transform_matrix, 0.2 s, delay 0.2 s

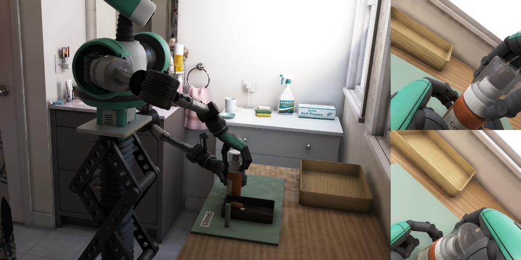R 441 -45 979, 0 1 -100, 99 15 0, 40, tips 16 19 124, 21 76 125, 4 74 125, -12 67 122, -28 70 109. L 438 -38 914, 40 -86 -32, -91 -42 -1, 45, tips 15 -18 124, 25 -78 126, 6 -77 126, -10 -43 56, -22 -42 51. Base. Camera 657 -1541 1529, -23 94 -27, 97 25 4
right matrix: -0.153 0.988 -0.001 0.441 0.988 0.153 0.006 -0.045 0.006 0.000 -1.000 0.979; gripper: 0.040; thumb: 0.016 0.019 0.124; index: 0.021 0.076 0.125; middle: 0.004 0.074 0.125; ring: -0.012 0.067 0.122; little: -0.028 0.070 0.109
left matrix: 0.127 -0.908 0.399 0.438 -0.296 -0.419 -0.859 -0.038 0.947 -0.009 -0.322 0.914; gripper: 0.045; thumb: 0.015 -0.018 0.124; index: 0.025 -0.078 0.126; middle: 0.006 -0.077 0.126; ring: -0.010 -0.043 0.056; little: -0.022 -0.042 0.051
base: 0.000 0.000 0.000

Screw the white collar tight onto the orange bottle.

right matrix: 0.710 0.705 -0.005 0.441 0.705 -0.710 0.003 -0.045 -0.001 -0.005 -1.000 0.978; gripper: 0.025; thumb: 0.020 0.053 0.114; index: 0.020 0.054 0.120; middle: 0.005 0.062 0.121; little: -0.028 0.069 0.109
left matrix: 0.130 -0.908 0.399 0.439 -0.295 -0.420 -0.858 -0.038 0.947 -0.006 -0.322 0.913; gripper: 0.029; thumb: 0.019 -0.060 0.108; index: 0.022 -0.054 0.120; middle: 0.005 -0.057 0.120; ring: -0.011 -0.042 0.056; little: -0.021 -0.041 0.052
